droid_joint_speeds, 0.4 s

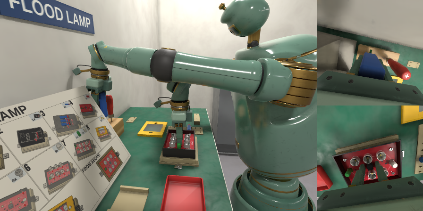R joints 106 -7 -93 94 -124 105 -111, 398 114 830, -1 0 -100, -1 -100 0, 30. L joints 116 3 -91 36 126 -107 66, 721 96 945, 18 -2 -98, -2 -100 2, 42. Torso joints 182. Base. Camera 364 729 1137, 17 -95 -27, -99 -17 -3

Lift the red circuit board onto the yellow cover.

[0.00, 0.00, 0.00, 0.00, 0.00, 0.00, 0.00, 1.00, -0.01, -0.02, 0.01, -0.05, 0.00, -0.01, -0.02, 0.42, 0.000, 0.000, 0.000, 0.000]
